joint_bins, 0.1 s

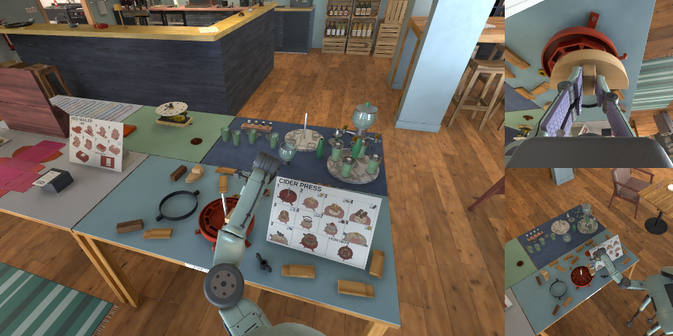R joints -92 107 77 66 -78 -104 103, 521 597 228, -10 36 -93, -96 -27 0, 17. Torso joints 608. Base. Camera 92 45 952, 51 60 -62, 74 -68 -4

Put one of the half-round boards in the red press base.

134 127 131 117 131 129 129 1 128 128 128 128
